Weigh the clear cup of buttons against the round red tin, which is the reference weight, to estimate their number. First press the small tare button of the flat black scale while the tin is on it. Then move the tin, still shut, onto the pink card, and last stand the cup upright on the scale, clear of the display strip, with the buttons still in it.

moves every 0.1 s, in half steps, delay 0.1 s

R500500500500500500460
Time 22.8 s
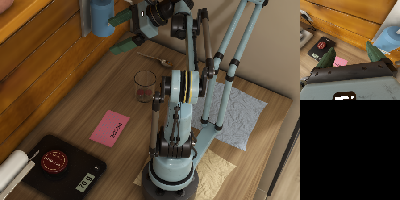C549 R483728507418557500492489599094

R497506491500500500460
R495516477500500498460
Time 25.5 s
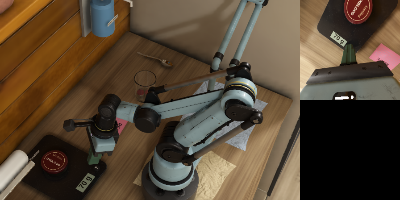C549 R472786442477597493470500595000

R500538500
R500528500
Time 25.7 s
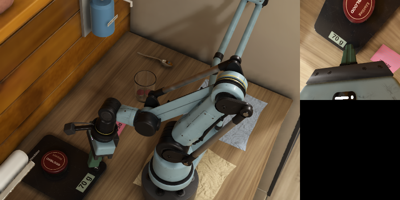C549 R472789442477597493470500595000

R500518500
R500512500
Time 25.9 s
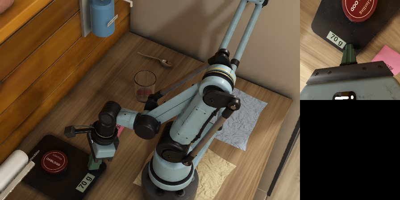C549 R472792442477597493470500595000

R500510500
hold
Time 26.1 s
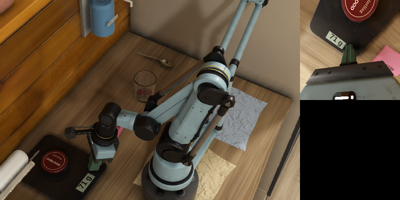C549 R472793442477597493470500595000

R500506500
hold
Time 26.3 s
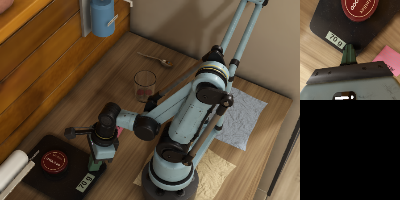C549 R472793442477597493470500595000

hold
R498502500500500502540
R496486499500500502540
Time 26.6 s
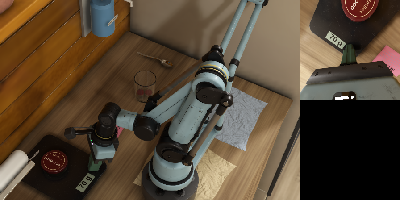C549 R472793442477597493470500595000

R486468500499504504540
R457454501498514510540
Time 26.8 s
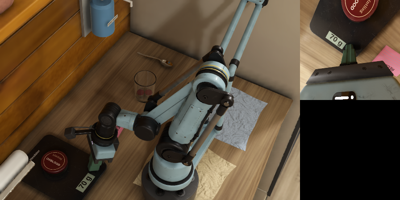C549 R472792442477597493470500595000

R426452505498524516540
R401462509495530521540
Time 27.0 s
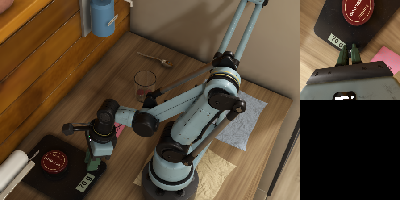C549 R467787442473596494475499597029

R396476508495530521540
R412490507497522518540
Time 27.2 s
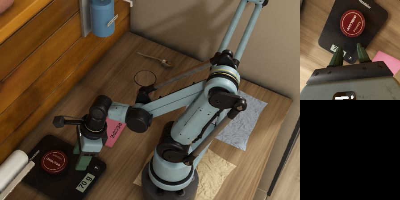C549 R460784442468595495483499599051

R435496504498514512529
R465498505
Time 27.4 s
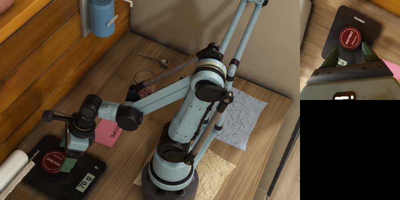C549 R450783443461592497492500600087

R486500502
hold
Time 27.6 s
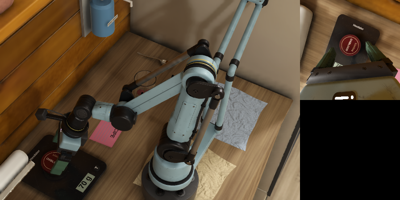C549 R446783444459591497494500600094

hold
hold
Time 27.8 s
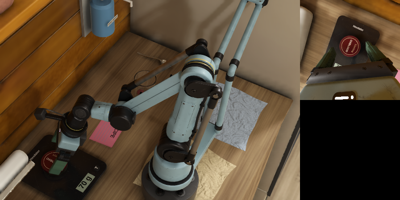C549 R446783444459591497494500600094

R496518499
R490536498
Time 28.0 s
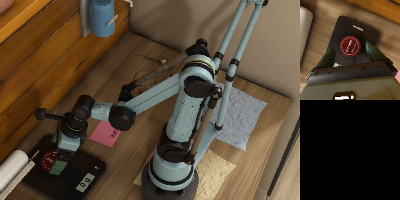C549 R446783444459591497494500600094

R488546498
R490542498
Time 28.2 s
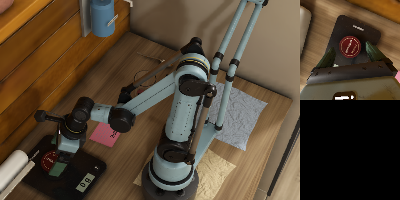C549 R446786443459591497494500600094

R496526499
R498512500
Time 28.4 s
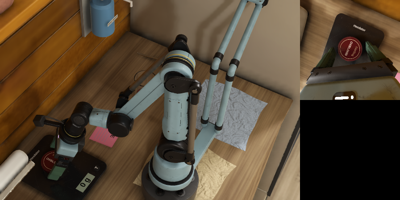C549 R445790443459591497494500600094

hold
R500500500500500500470
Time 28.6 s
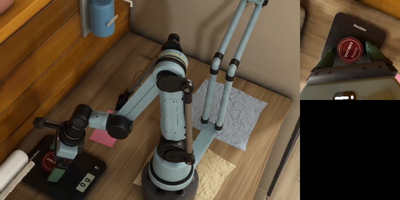C549 R444792443459591497494500600094

hold
hold
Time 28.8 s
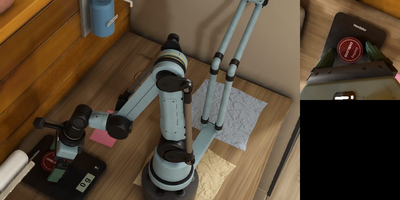C549 R444792443459591497494500600094

hold
hold
